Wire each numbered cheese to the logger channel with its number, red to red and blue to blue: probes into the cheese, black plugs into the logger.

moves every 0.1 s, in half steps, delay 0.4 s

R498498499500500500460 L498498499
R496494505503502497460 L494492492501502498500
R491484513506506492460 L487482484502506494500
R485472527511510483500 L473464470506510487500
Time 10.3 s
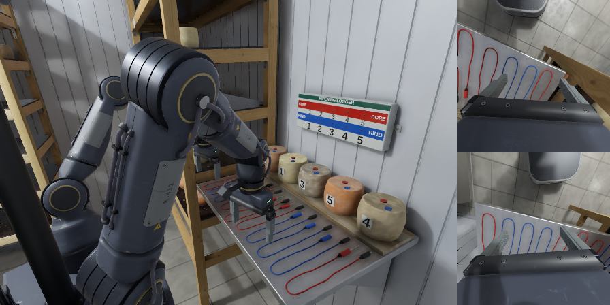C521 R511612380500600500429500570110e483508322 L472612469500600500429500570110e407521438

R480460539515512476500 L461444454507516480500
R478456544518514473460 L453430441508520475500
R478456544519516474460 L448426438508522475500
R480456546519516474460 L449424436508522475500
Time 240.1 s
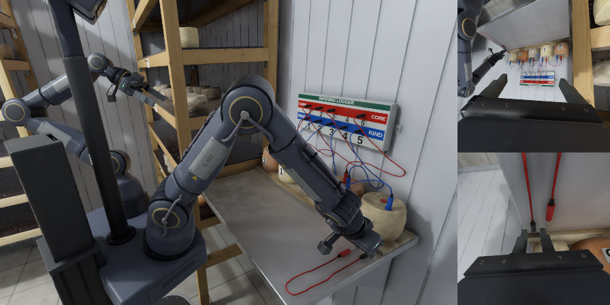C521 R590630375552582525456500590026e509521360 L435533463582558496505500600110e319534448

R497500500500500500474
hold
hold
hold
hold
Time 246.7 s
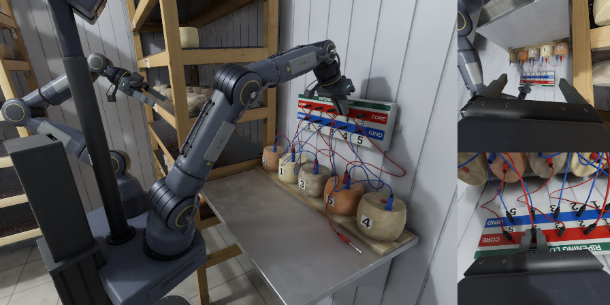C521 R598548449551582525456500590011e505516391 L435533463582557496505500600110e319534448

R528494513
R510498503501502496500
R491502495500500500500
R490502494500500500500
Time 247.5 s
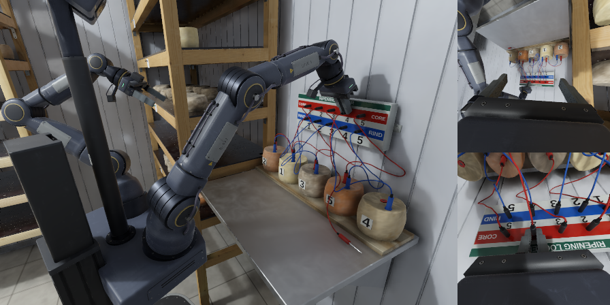C521 R601547451553581525456500590011e507517393 L435533464582558496505500600110e320534448

hold
hold
hold
R498498499
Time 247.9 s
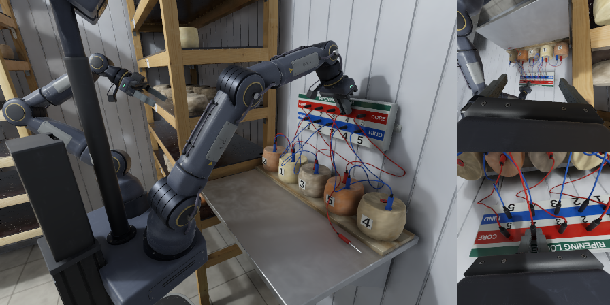C521 R601547451553581526456500590011e506517392 L435533464582558496505500600110e320534448

hold
hold
hold
R490484494
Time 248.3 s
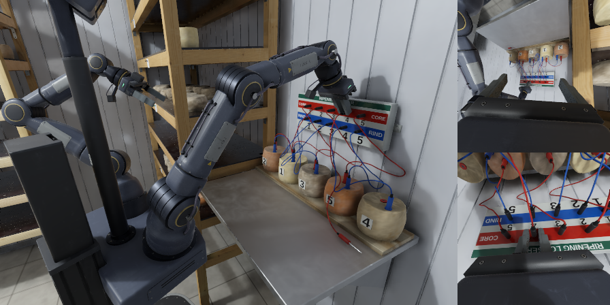C521 R599548450552582525456500590019e506517392 L435533463582558496505500600110e319534448

R478472486500498500507
R457464464490490499500
R440468441476480501500
R431486418460468500500
R433508406453460500500
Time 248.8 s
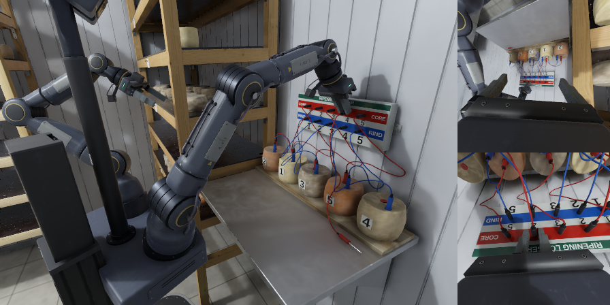C521 R598546450552582525456500590019e506517392 L435533464582558496505500600110e319534448

R432520401448456500500
R433522399446454502500
R438530403446454502500
R447542405446452504500
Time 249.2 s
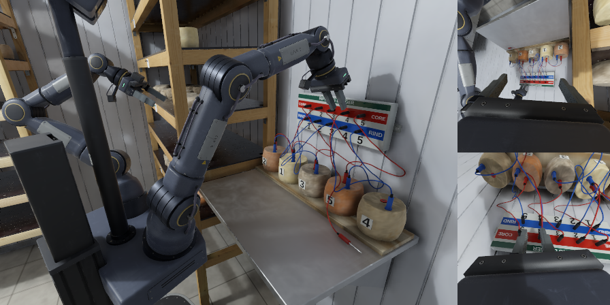C521 R587542437549586517442518579026e498511384 L435533463582558496505500600110e320534449

R468566418448452509500
R492586435451456514500
R512602452456460515500
R522604461462464517500
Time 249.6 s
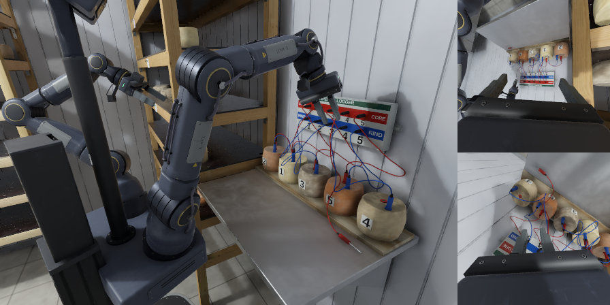C521 R574548416546589499421542545026e488508370 L435533463582558496505500600110e319534449

R524606465465466517500
R526608467465464517500
R526604469466464516500
R524602468466466516500
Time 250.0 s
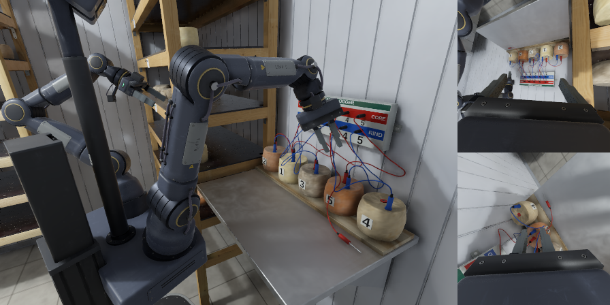C521 R573566404541590483409542503026e486507366 L435533463582558496505500600110e319534448

R524604468466466516500
R522602471469468515500
R517592477474474512500
R510574485481482510500
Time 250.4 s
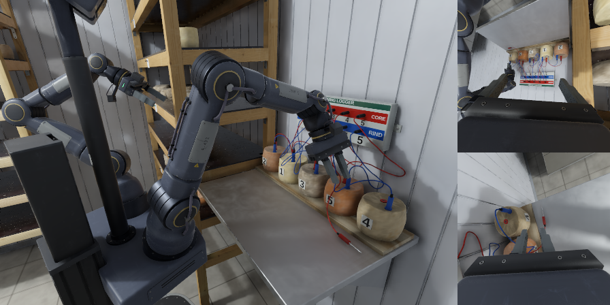C521 R578588397535588470408527471026e494510374 L435533463582558496505500600110e319534448

R505564491486486507500
R502562494489488507500
R500554497492492506500
R498540499495496503500
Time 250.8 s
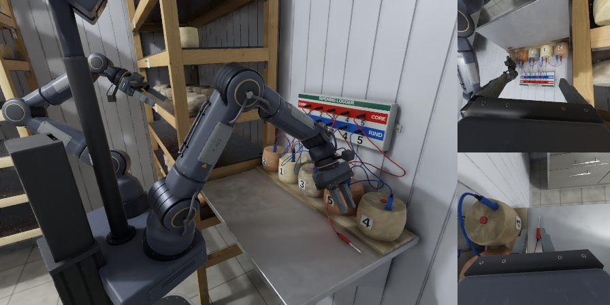C521 R583608392534584459415509449026e505515382 L435533463582558496505500600110e319534448

R498522499497498500500
hold
hold
hold
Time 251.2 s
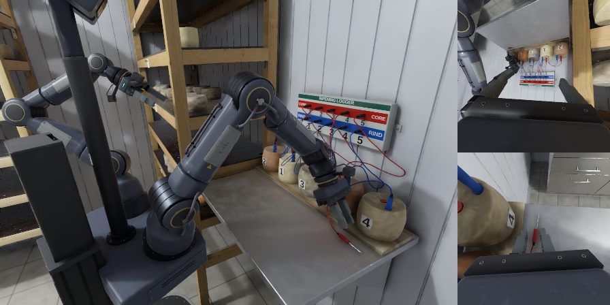C521 R583621391533583455419501442026e512520388 L435533463582558496505500600110e319534448

R498510499
R498522499
R497532497
R498534499500498500500
R498534499
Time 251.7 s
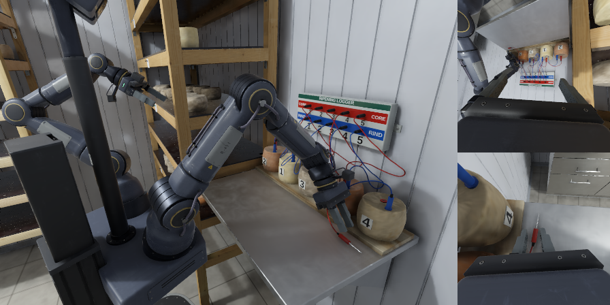C521 R583623391533582454419500441026e513522389 L435533463582558496505500600110e319534448

R498528499
R498514499
hold
hold
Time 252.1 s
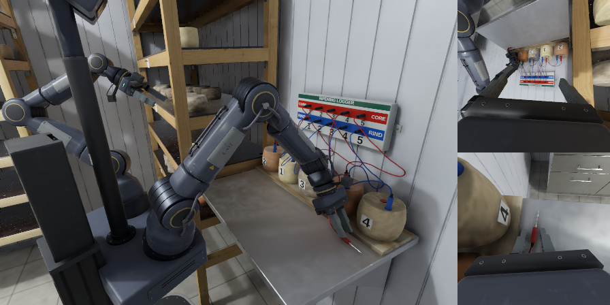C521 R583629390533582454419500441026e515524391 L435533463582558496505500600110e319534448

R498500499500500500474
hold
hold
hold
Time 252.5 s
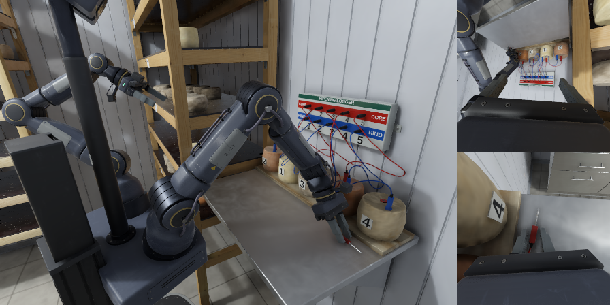C521 R583633390534582454419500441026e517526393 L435533463582558496505500600110e319534448

hold
hold
hold
hold
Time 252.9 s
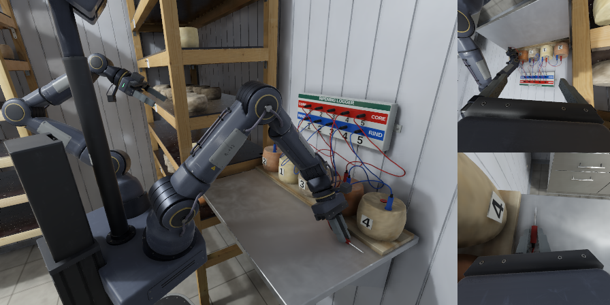C521 R583633390534582454419500441013e517526393 L435533463582558496505500600110e319534448

hold
hold
hold
hold
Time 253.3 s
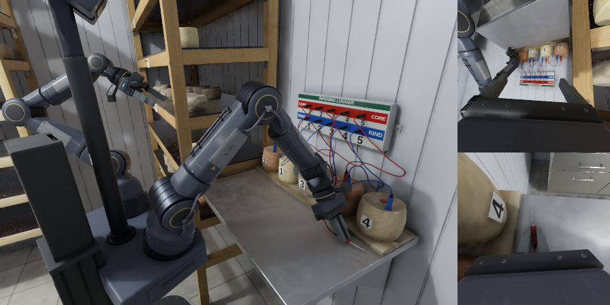C521 R583633390534582454419500441012e517526393 L435533463582558496505500600110e319534448

R500482500
R500462497501502498500
R498436496511510491500
R496418492521522481500
R496412486532534472500
R494414482540542466500
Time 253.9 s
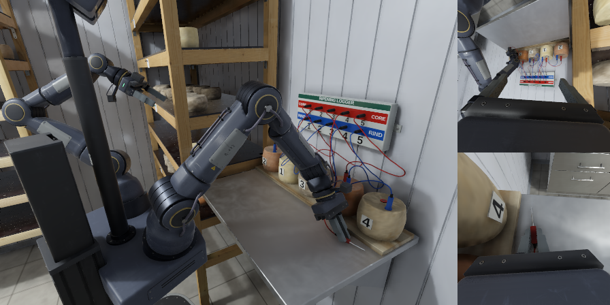C521 R583632390534582454419500441012e517525393 L435533463582558496505500600110e319534448

R494418482544546461500
R496422483545546459500
R497422482545546459500
R500424482545546462500
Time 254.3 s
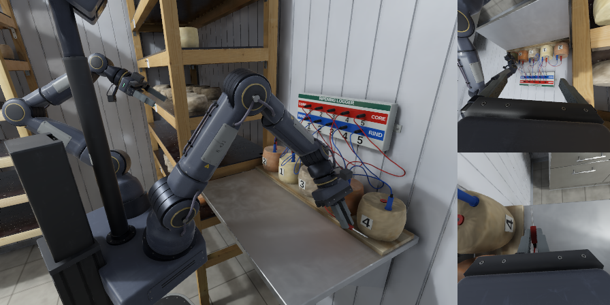C521 R583617389537584460413517454012e508517384 L435533463582558496505500600110e320534449

R507430482548546465500
R516442485551544467500
R527452486555542473500
R536458489558540475500
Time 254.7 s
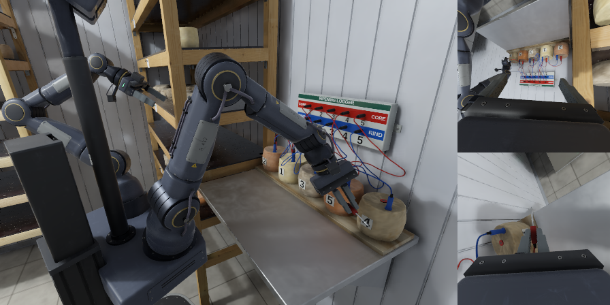C521 R582600385551582473414551494012e494510372 L435533463582558496505500600110e320534449

R542462488561540478500
R542464488561538478500
R545464491562538476500
R546464495561538478500
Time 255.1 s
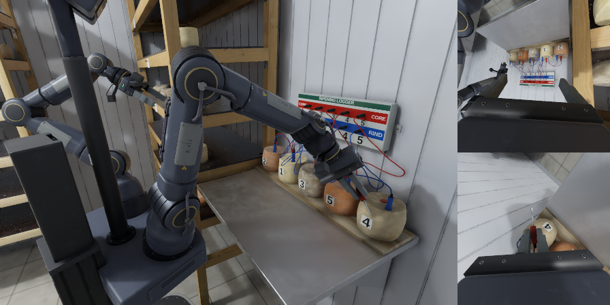C521 R585588382562577484433562540012e485507364 L435533463582558496505500600110e319534448

R558470512561536481500
R569478533558534481500
R573492554549526486500
R563502564536518491500
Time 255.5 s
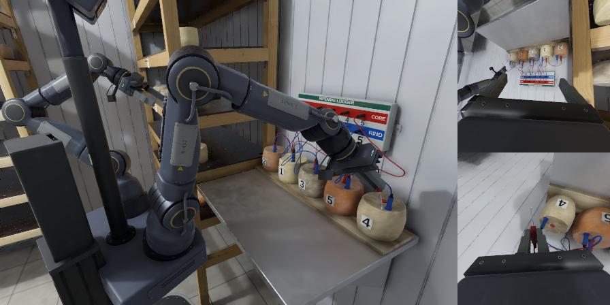C521 R594580380572570498460544580012e483507363 L435533463582558496505500600110e319534448

R538514554522510495500
R516522540511504496500
R498528527
R490534521
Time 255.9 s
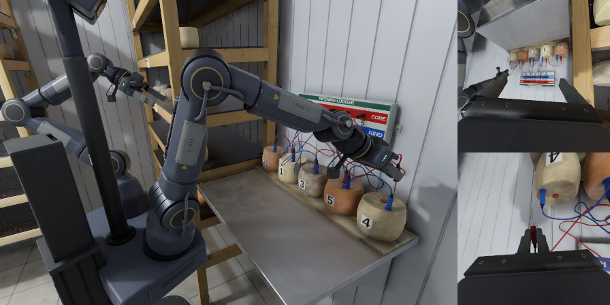C521 R608576386580560506485511598012e491509368 L435533463582558496505500600110e319534448

R487532518
R491526513500500500500
R494514508
hold
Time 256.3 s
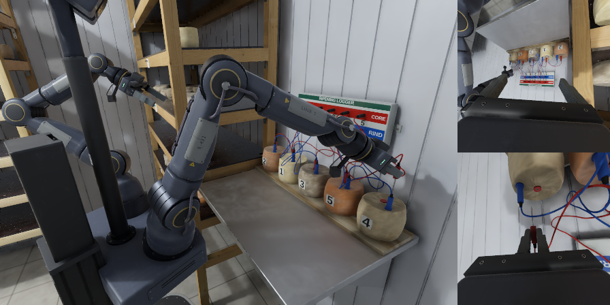C521 R613580395582557508490500599012e497511377 L435533463582558496505500600110e319534448

hold
R498500499
hold
R499504502503500500500
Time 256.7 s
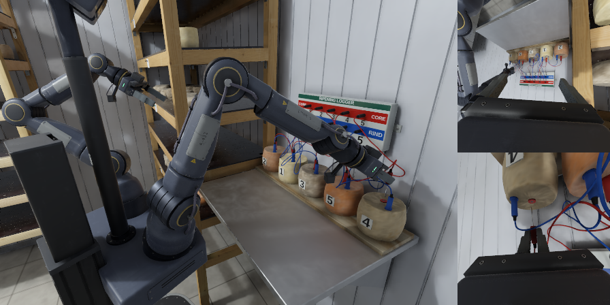C521 R611586398582557509489500599012e498511383 L435533463582558496505500600110e319534448

R497508503
R497512500503500500500
R499512502
R498514499
R498518499
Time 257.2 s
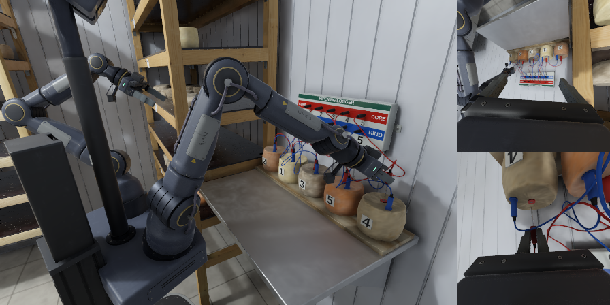C521 R611586398582557509489500599012e498511383 L435533463582558496505500600110e319534448

R498526499
R499536502
R499540502
R499540502
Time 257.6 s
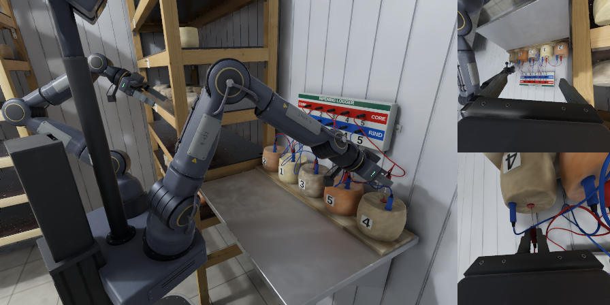C521 R611589398582557509490498599012e499512385 L435533463582558496505500600110e319534448

R499546502
R499552502
R499542502
hold
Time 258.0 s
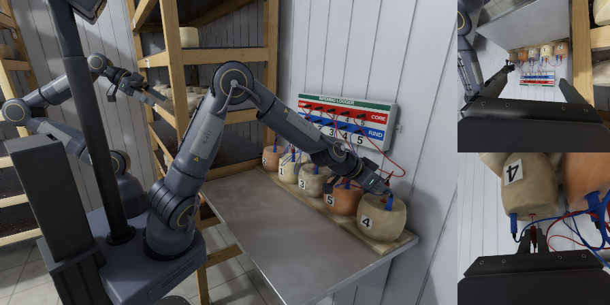C521 R611595398582556509490499599012e502514390 L435533463582558496505500600110e319534448

R499510502
R499500502
R499498502
hold
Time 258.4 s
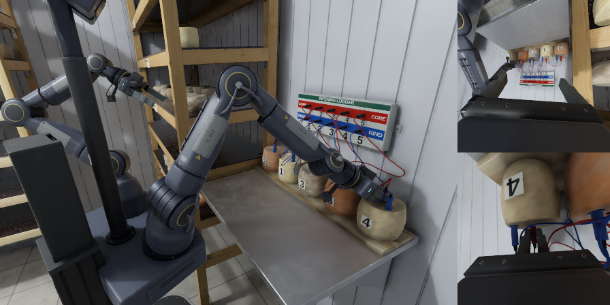C521 R611600398583555510490498599012e504516396 L435533463582557496505500600110e319534448

hold
R499498502502500501510
R499498502502500501507
hold
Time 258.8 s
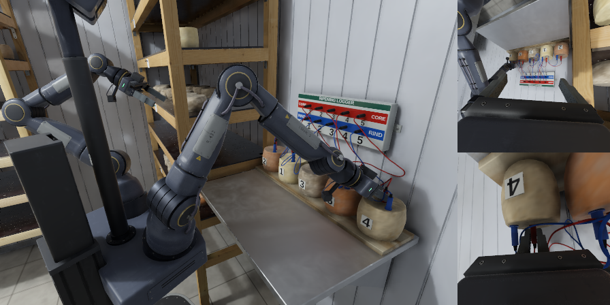C521 R611600398582556509490499599012e504516394 L435533463582558496505500600110e319534448

hold
R497498500
hold
R497498497
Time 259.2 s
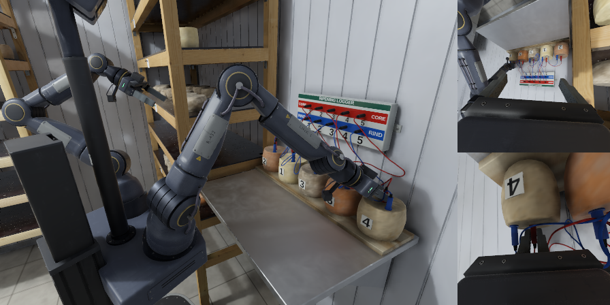C521 R611600398582557509490499599012e504516393 L435533463582558496505500600110e320534449

R490488497
R480474496
R469458497
R461446496
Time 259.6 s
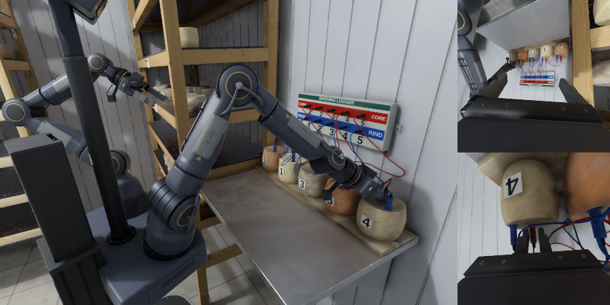C521 R611600398582557510490498599019e504516393 L435533463582558496505500600110e319534448

R460440495
R460444495
R467456496
R474466496
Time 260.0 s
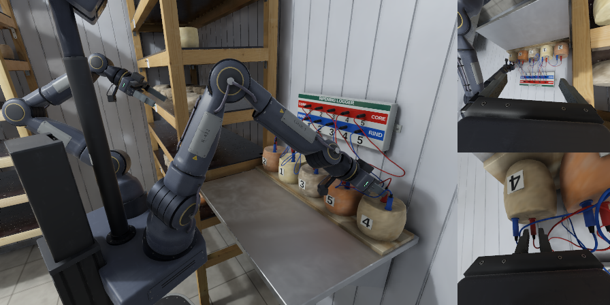C521 R607594398582557510490498599019e499513390 L435533463582558496505500600110e319534448

R487482497
R494492500
R500498500
hold
